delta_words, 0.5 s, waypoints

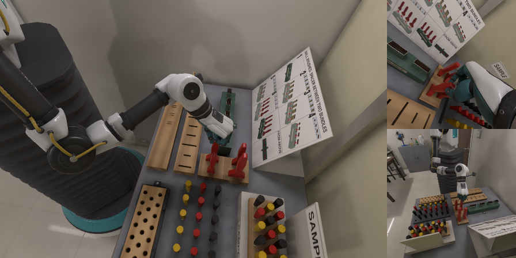R 92 574 366, -3 99 -14, 99 1 -16, 3, tips 15 33 124, 16 59 125, 7 44 69, -10 40 61, -21 40 55. Base. Camera 704, 2 81 58, 100 -3 0

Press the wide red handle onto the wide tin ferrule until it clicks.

R right 2 up 62 away 8 ccw 7 close 3t505540478i509459475m500500495r500501496l500501497 B500500500
